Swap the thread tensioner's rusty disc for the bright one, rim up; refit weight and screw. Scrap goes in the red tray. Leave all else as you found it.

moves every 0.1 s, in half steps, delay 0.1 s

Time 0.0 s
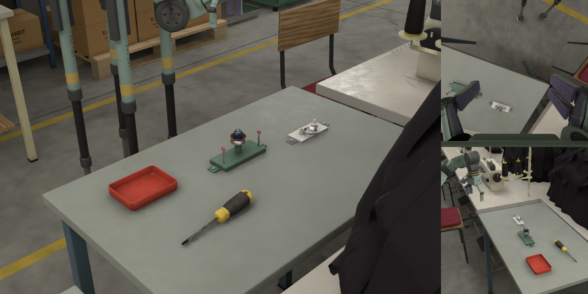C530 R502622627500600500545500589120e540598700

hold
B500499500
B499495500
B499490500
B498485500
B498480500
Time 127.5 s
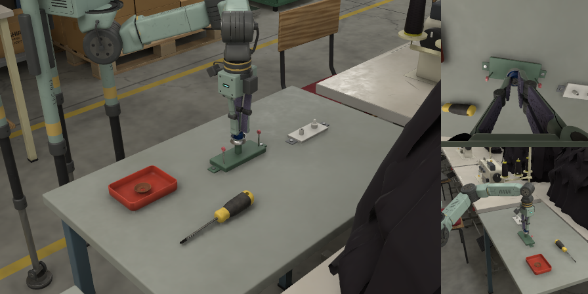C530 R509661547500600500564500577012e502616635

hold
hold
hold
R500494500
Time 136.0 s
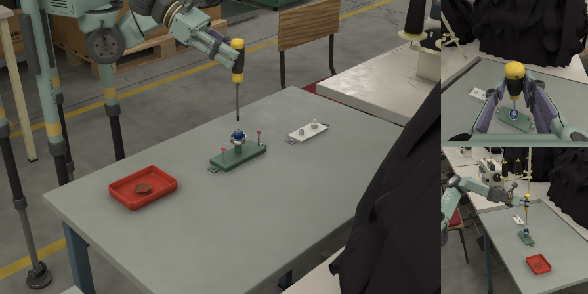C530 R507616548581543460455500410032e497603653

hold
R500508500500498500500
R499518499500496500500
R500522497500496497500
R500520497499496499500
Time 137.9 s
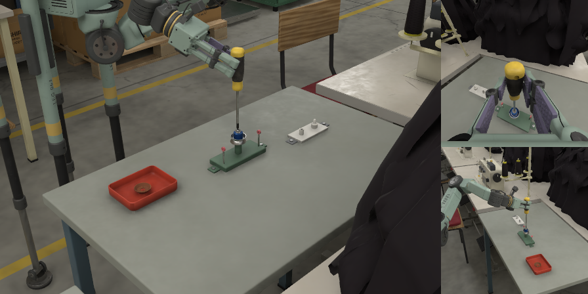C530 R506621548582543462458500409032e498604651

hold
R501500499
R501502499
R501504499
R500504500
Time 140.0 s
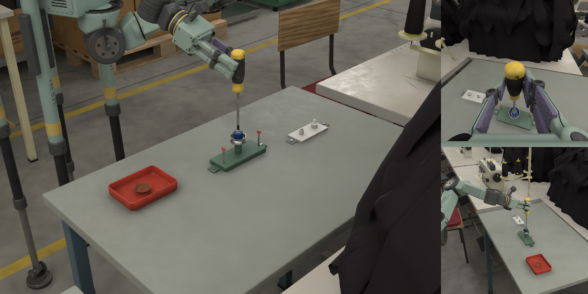C530 R507622549574543448443500418032e498611662

R501504501501522499500
R501504501501518499500
R503504500500514500500
R503504500500510500500
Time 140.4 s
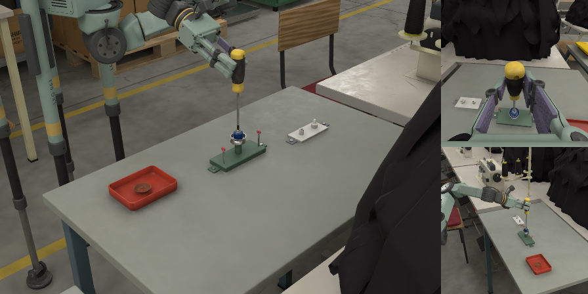C530 R507622549566543438431500427032e498618669

R501504499501510499500
R501504499501508499500
R503504500500508500500
R503504500500508500500
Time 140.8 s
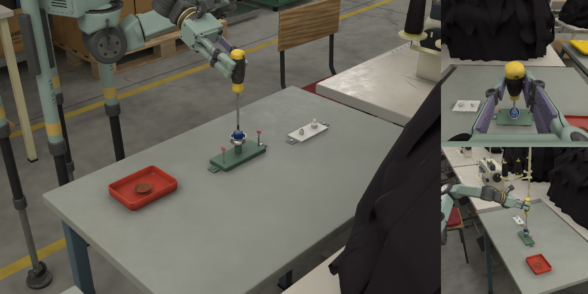C530 R507622549562543434427500431032e498620672

R503504500500508500500
R501504499501508499500
R501504499501508499500
R501504499501508499500
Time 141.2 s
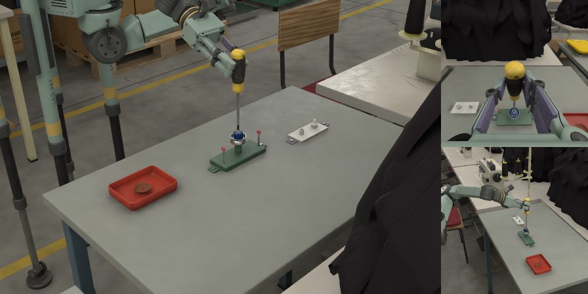C530 R508622549560543432425500434032e498622673

R503504500500508500500
hold
R503504500500506500500
hold
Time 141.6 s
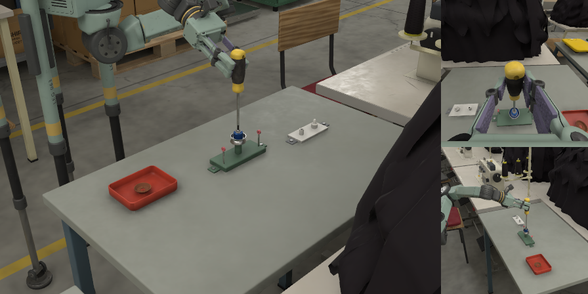C530 R508622549557543430422500437032e497624675

R501504499501504499500
R501504499501504499500
hold
R501504499501506499500
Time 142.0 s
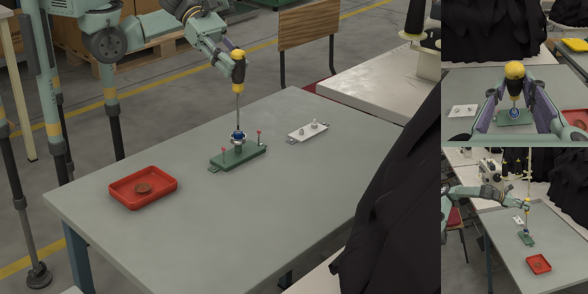C530 R508622549556543429421500438032e497624675

R501504499501508499500
R503504500501508499500
R501504501501510499500
R500500500500500500500
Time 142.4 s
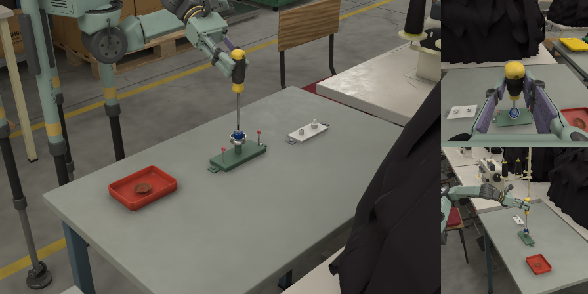C530 R508622549554543428420499440032e497625676

hold
hold
hold
hold
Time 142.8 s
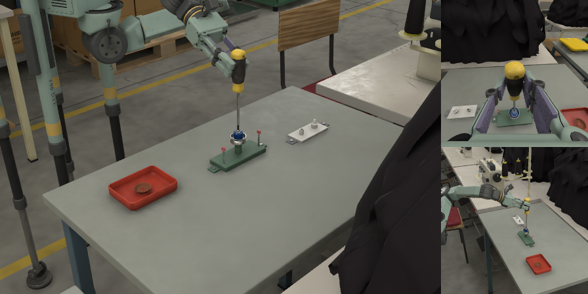C530 R508622549555543428420499439032e497625676

R500488500
R500476497501500501500
R501456490504494504500
R499450483512484511500
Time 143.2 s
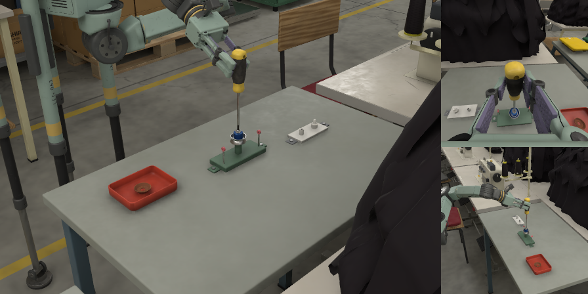C530 R508621549554543428420499439032e497624676

R503472465522468520500
R504494449529454527500e501400357
R502510442531446534500e500428332
R500522441528444540500e490450331
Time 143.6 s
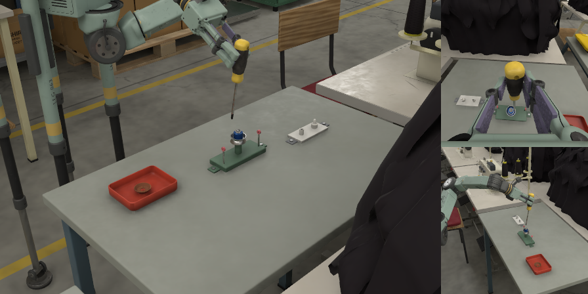C530 R509614543560560447434499425032e498606657

R500530441523444543500
R498536441517446543500
R498544441513446545500
R499552439510446545500e471512384
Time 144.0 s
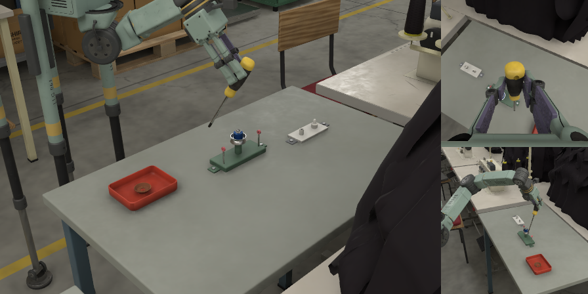C530 R509620530552584482468499405032e494598625

R499558439505448545500
R499562439499448545500
R500570438495446547500
R502576436492446547500
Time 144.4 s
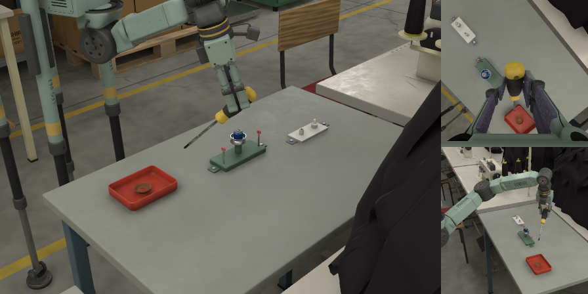C530 R508631518524597501506500400032e488603602

R500582435485446546500
R502584436480448542500
R503588438476446541500
R503590438473448538500
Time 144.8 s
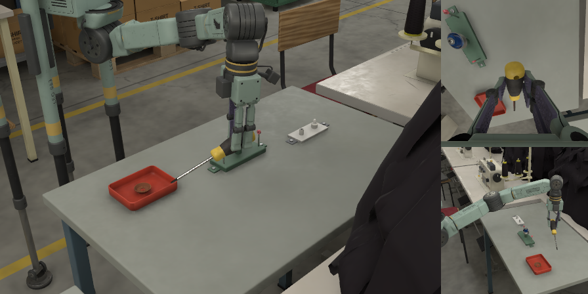C530 R508648504491599496544500410032e485615588

R504594449476458529500
R503590467482474519500
R502576483489488509500
R504558496
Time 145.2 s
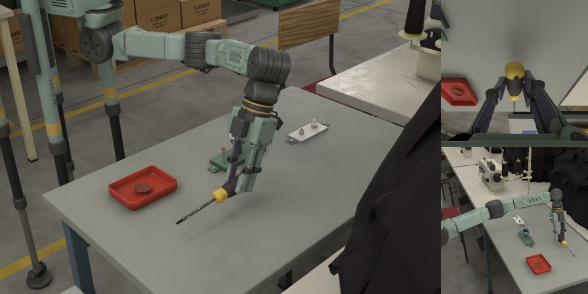C530 R508667494474594477568501427032e489630589

R503538500
R501524501500500500513
R500510500
hold
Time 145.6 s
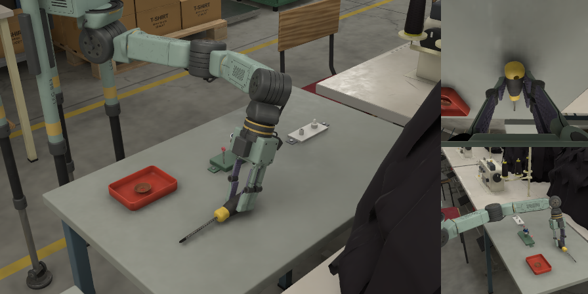C530 R508677493473593474569500428033e491635592

hold
hold
hold
R500492500
R500482500500500500503
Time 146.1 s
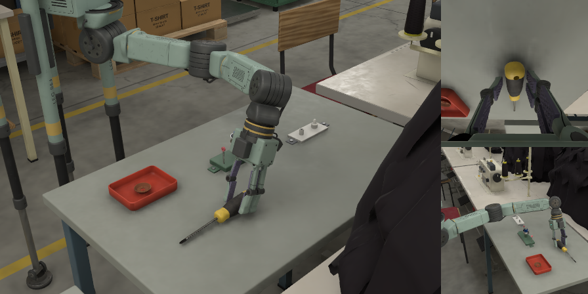C530 R508677493473593474569500428046e491635592

R500464500
R500448500500500500506
R500432500
R500422500500500500503
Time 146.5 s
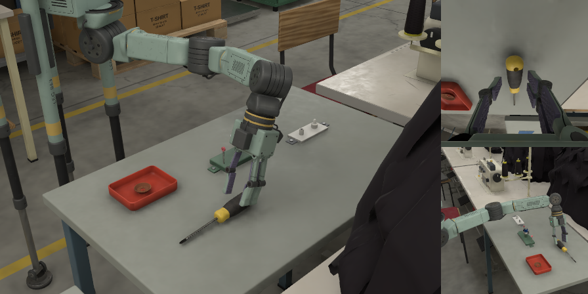C530 R508670493473593474569500428052e490632591

R499426501
R499436501
R500456500
R500474500
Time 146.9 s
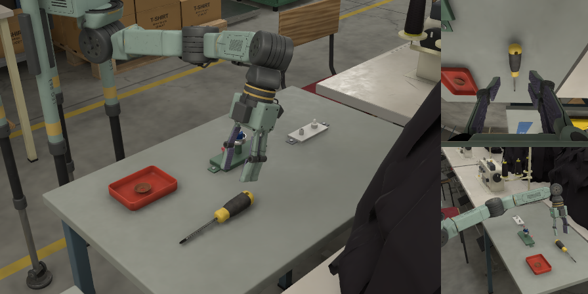C530 R508655494473593474569500428055e487623588

R501490499
hold
R500500500
hold
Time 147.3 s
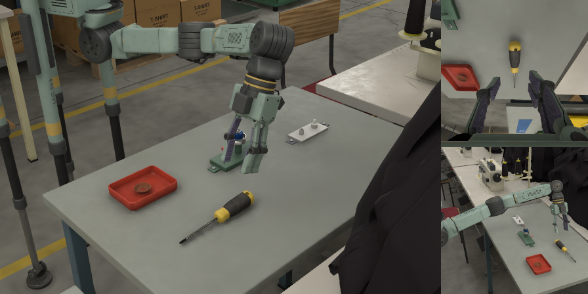C530 R508652493473593474569500428055e485621586

hold
hold
hold
hold
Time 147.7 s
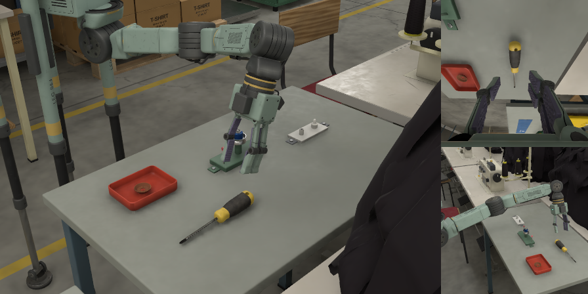C530 R508652494473593474569500428055e485621586

hold
hold
hold
hold
